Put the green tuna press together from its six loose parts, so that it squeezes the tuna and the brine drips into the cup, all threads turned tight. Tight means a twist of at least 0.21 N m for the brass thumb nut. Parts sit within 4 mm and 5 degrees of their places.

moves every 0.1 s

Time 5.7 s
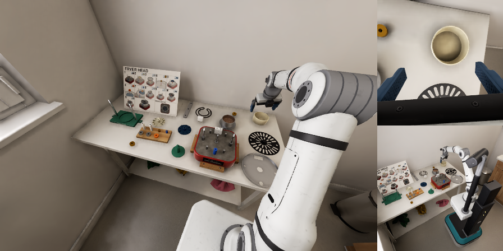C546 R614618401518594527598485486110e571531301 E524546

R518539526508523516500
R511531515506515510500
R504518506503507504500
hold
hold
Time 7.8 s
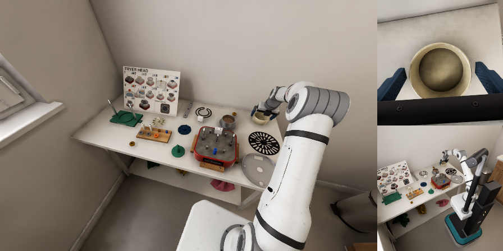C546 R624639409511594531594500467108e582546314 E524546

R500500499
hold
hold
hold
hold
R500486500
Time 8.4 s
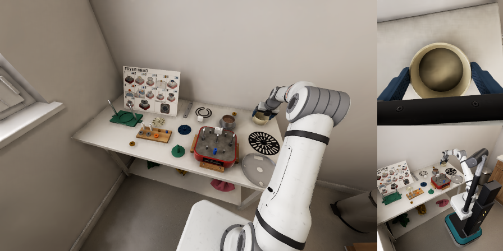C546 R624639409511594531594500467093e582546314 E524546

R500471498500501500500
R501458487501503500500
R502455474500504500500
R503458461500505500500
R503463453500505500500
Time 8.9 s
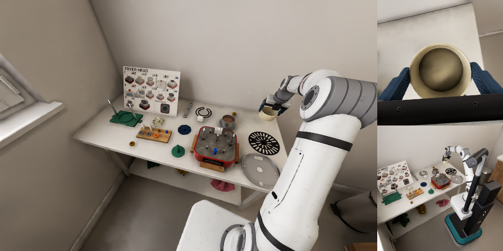C546 R625619397513594531592500461093e579535303 E524546

R504466449500505500500
R504467449499505500500
R503467449499505500500
R503467449499505500500
R504467449500506500500
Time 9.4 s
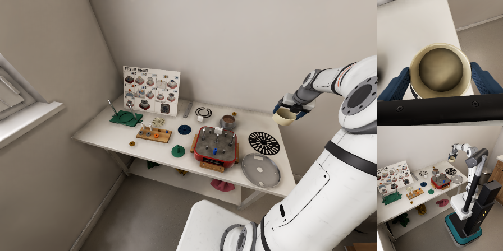C546 R627602371516594530588500453093e572521281 E524546

R504468449500506500500
R504468449499505500500
R503468450499505500500
R503472458499504500500
R503479467500503500500
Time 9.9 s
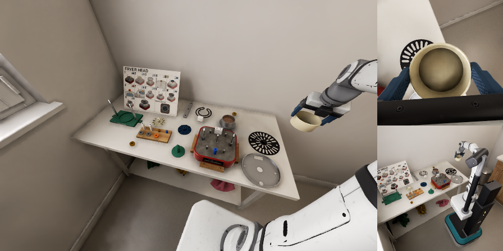C546 R629587348518594528584500445093e563513261 E524546

R502488482499502500500
hold
R500500500
hold
hold
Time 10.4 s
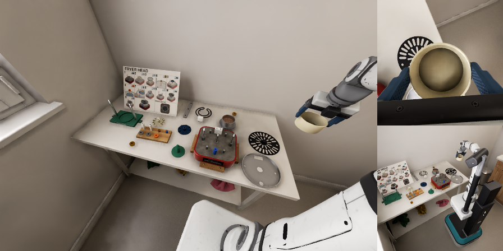C546 R629585344519594527583500444093e561513258 E524546

B500500503
B500500507
B500500514
B500500523
R499499500 B500500530
B500500537
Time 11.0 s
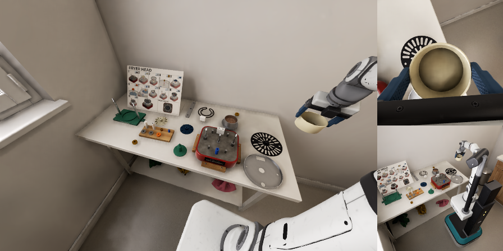C546 R629585344519594527583500444093e561513258 E524546

B500501544
B501501552
R499500501 B500502559
B500502566
B500503573
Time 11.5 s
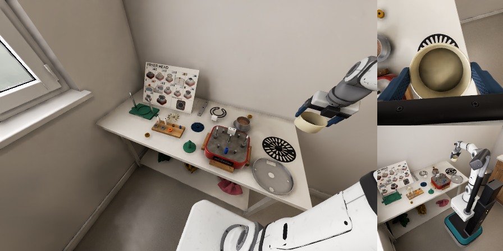C546 R629585345519594527583500444093e561513258 E524546

B501503579
B500503586
B500504592
R499500500 B501506595
R499501502 B500506599
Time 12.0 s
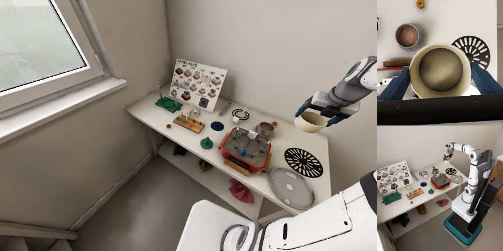C546 R629585345519594527583500444093e561513257 E524546

B500507604
R499499500501499500500 B501509608
B501509611
B500509615
B502512614
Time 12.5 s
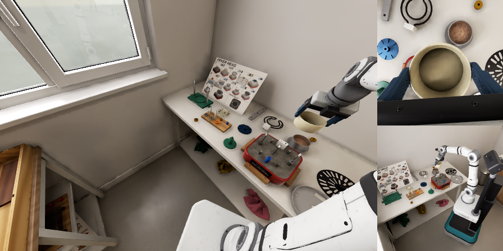C546 R629585345518594529583500445093e560513259 E524546

B502512615
B499510620
B503515617
B503516615
B501512616
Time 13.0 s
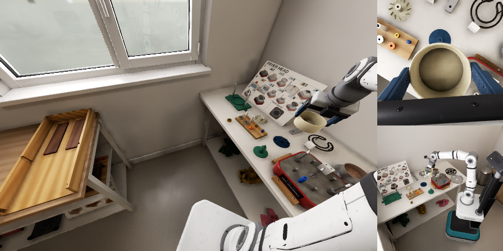C546 R629586344519594527583499445093e562512256 E524546

B504517613
R496501507499500500500 B506519602
B501513595
B503517598
B504520591
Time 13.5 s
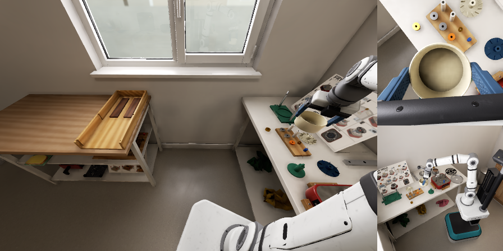C546 R629585345518594529584501445093e561513259 E524546

R499503504 B499516592
B500519595
B501524587
B497520586
B498522590
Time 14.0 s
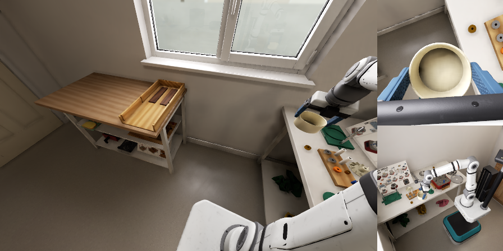C546 R629585345518594528583500445093e560513259 E524546

B499526582
B496523580
B497525581
B498529577
B497527578
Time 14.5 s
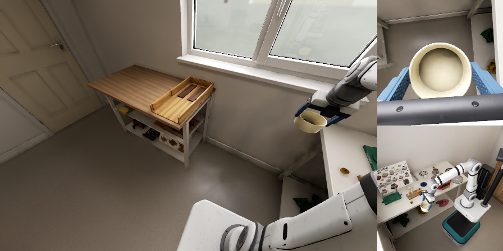C546 R629585345518594527583500445093e562512256 E524546

B499529580
B502531573
B501529565
R503499495 B502530563
B504531557
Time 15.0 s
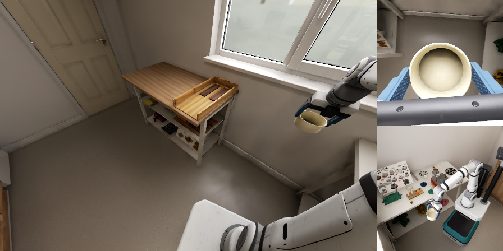C546 R629585345518594528583500445093e561513259 E524546

B504530552
B505531546
B506532534
R500501502 B505531522
R502499497 B504531515
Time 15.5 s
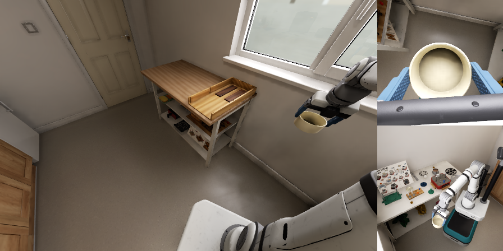C546 R629586345518594528583500445093e561513258 E524546

B503532508
R500500500500501500500 B505532503
B509532496
B515532481
R501501501 B521531463
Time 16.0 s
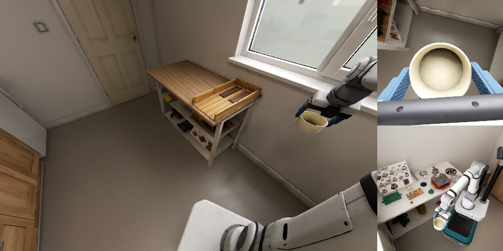C546 R629585344519594528583500444093e561513258 E524546

R502500500 B527530447
R502500500 B532529431
B537527417
R501500499 B542525405
B547523395
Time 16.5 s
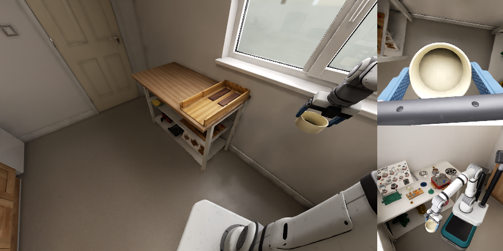C546 R630585344519594528583500444093e561513258 E524546

R501500499 B551521389
B555518382
B557515374
B558513370
R499499499 B561509367
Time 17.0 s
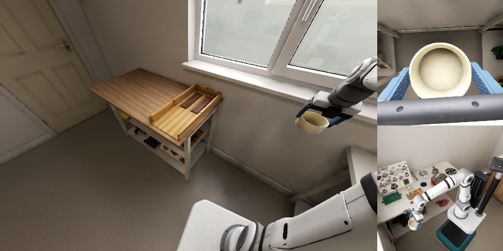C546 R630585344519594528583500444093e562513258 E524546

R503501500 B561506365
B560504364
B560500368
B558497376
B552497380
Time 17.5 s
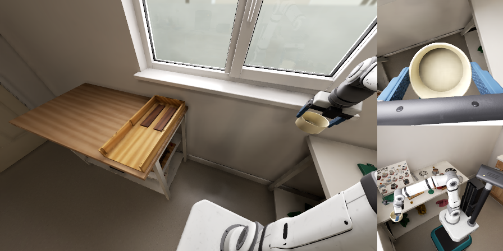C546 R630586344518595527583500444093e560513257 E524546

B551492394
B547490412
B540492422
R495496498 B536488443
B530485465
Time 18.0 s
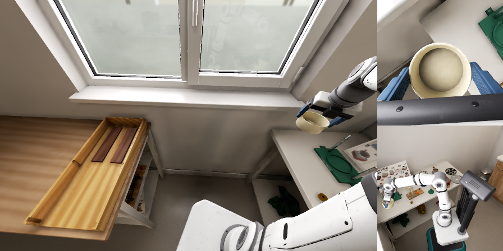C546 R630585344519594528583500444093e561513258 E524546

R500501501 B522486475
R496496498 B516484490
R499499500 B511483501
B506483503
B504483499
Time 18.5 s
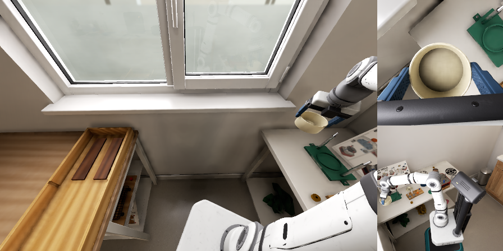C546 R629585344518594528583500444093e561513258 E524546

R501499499 B503483490
B503483478
R501500500 B503483462
R501500499 B503483447
B503482436
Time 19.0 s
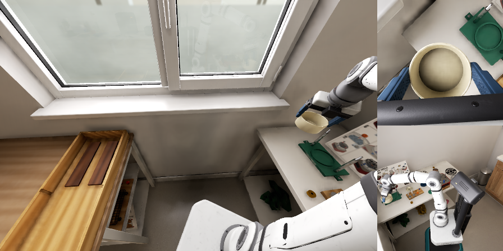C546 R630585344519594528583500444093e561513258 E524546

B503482426
R501500499 B504481417
B503481407
B503481399
B503480394
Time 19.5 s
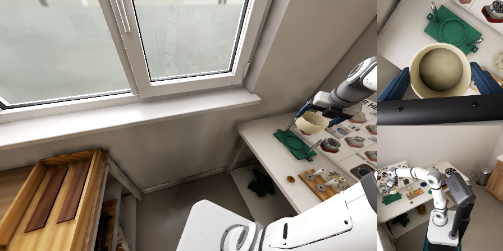C546 R630585344518594528583500444093e561513258 E524546

R501499499 B503478391
B502479388
B502477384
B504474386
B502477393
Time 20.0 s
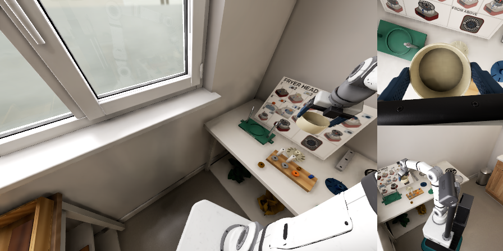C546 R630586344518594528583501444093e560513258 E524546

B500477397
B502471407
B500473414
B498473413
B501468425
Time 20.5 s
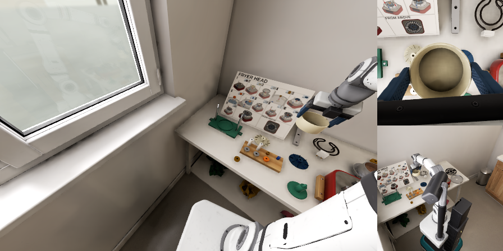C546 R631584344519594528583500444093e563512258 E524546

R505504503 B498470437
B498470441
B501466459
B498467473
B496468479
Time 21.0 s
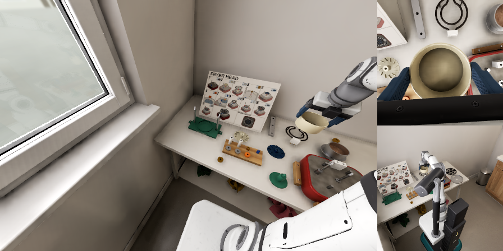C546 R630586344518595527583500444093e561513257 E524546

R497497498 B495467482
hold
hold
hold
hold
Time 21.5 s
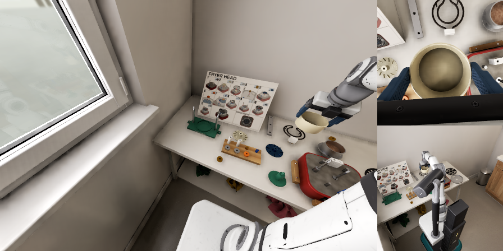C546 R630585344519594528583500444093e561513258 E524546

hold
hold
hold
hold
hold
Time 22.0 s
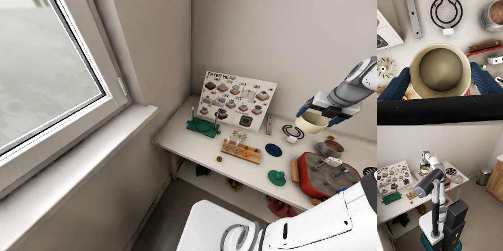C546 R630585344518594528583500444093e561513258 E524546

hold
B500500500 E499500
E486500
E458500
E424500
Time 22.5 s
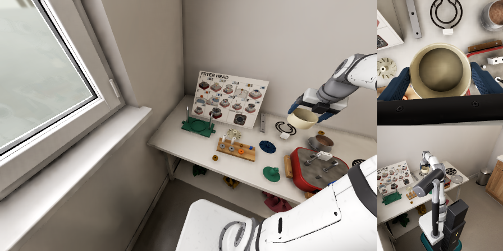C546 R620585354516594529587500451093e558513263 E519546

E395501
E382501
E389501
E416500
hold
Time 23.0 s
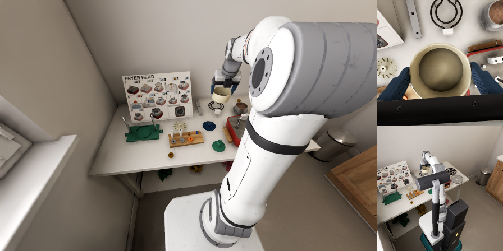C546 R539585397499594533600500502093e533513287 E489546

hold
hold
hold
hold
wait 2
R489503495500497500500
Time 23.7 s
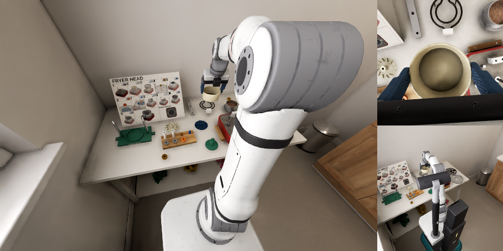C546 R532585398498594533600500507093e530513288 E486546

R477506489500493500500
R461510481500488500500
R451512476500485500500
R443515472500483500500
R441516471500482501500
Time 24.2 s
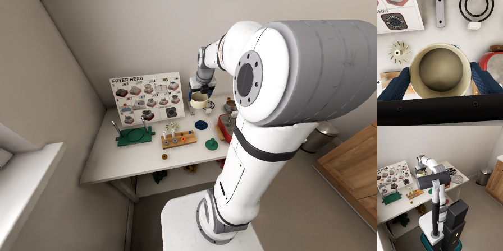C546 R512591389492594532596499527093e529512281 E486546

R440516470500482501500
R441516470500482501500
R440516470499482501500
R440516470499482501500
R440516471500482500500
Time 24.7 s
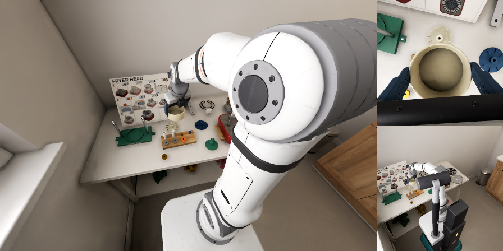C546 R482599373482594528583500556093e527511278 E486546

R441517470500481500500
R441516470499481501500
R441516470499482501500
R440516470500482501500
R440517472500482501500
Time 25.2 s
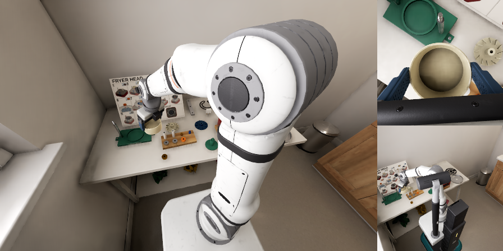C546 R452608358474594521561499579093e520512282 E486546

R442519478499482501500
R445521486499481501500
R452523500500481501500
R463523512500481501500
R476520520500485501500
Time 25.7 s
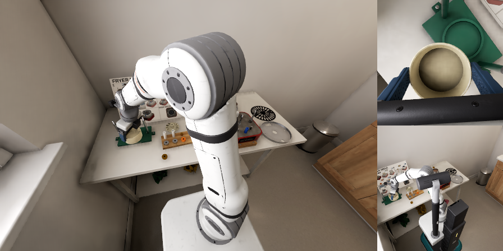C546 R426619353469594511532500595093e505517294 E486546

R487515521500489501500
R495507514500494500500
R499502506
hold
hold
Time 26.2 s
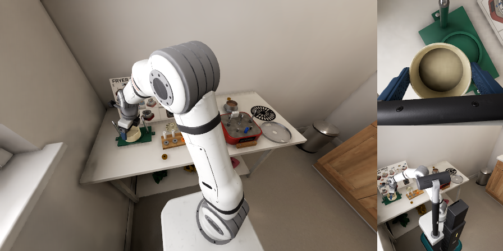C546 R423623359468594507522500598093e499520300 E486546

R497506511
R493513521
R490519529
R491520528
R494517519
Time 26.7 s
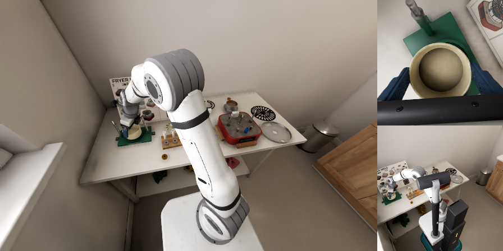C546 R419629369468594507522500598093e493526308 E486546

R497515510
R499512503
R500511501
R500507500
hold
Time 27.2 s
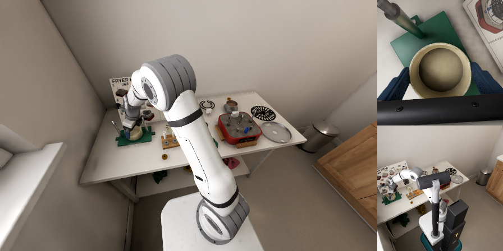C546 R418636372468594507522500598093e491529312 E486546

hold
hold
R500500500500500500511
hold
hold
hold
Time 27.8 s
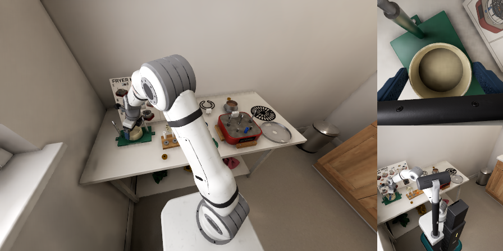C546 R418636372468594507522500598104e490529312 E486546

hold
hold
R500487500
R500474502500502500500
R498459511500508500500
R497454521500514500500
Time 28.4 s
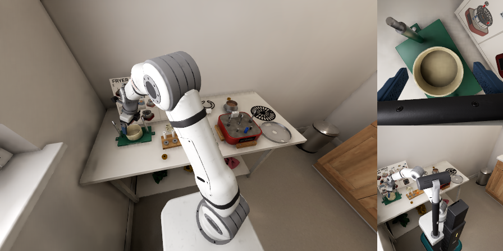C546 R418624375468594509529500596104e493527310 E486546

R499457529501518500500
R505465531501519500500
R518476530501519500500
R533484529501519501500
R550492526501518501500
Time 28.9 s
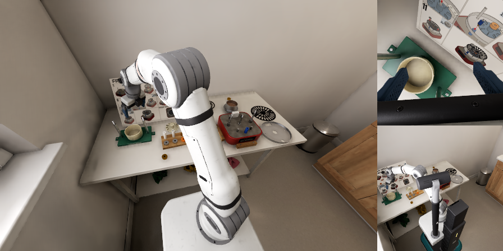C546 R427610390472594521559499581104e497525310 E486546

R560498524500518500500
R565502522500518500500
R566504520501519500500
R566504519501519499500
R565504519501519499500
